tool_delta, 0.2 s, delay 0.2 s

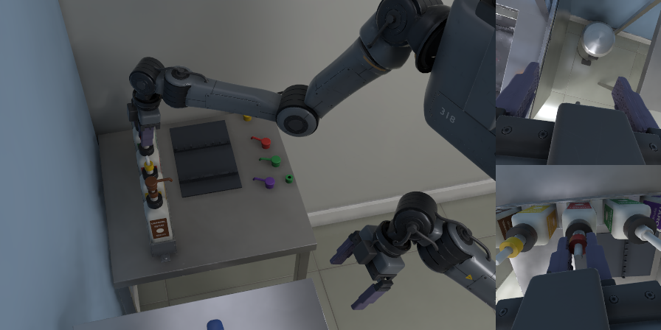R -260 1237 1081, -14 99 -5, -31 0 95, 21. L 202 1119 603, -47 87 -16, -31 0 95, 94. Base. Camera 2243, 0 78 62, 100 0 0

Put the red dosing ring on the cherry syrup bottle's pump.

R499500505500500500517 L500500500 B500500500
